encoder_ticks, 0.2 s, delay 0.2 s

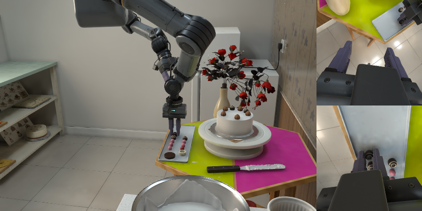R joints 60 25 -118 102 -53 -35 87, 268 -113 24, 0 0 -100, 97 -26 0, 18. L joints 6 60 -52 132 -30 -35 49, 299 110 183, 32 -53 -78, -85 -52 0, 70. Torso joints 642. Base. Camera 150 -1261 553, 4 94 -33, 100 -5 -3
2727,2336,706,3211,1439,1650,3041,18,2118,2730,1456,3553,1706,1648,2611,70,642,0,0,2048

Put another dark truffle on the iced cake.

2738,2342,715,3235,1416,1649,3061,15,2118,2730,1456,3553,1706,1648,2611,70,642,0,0,2048
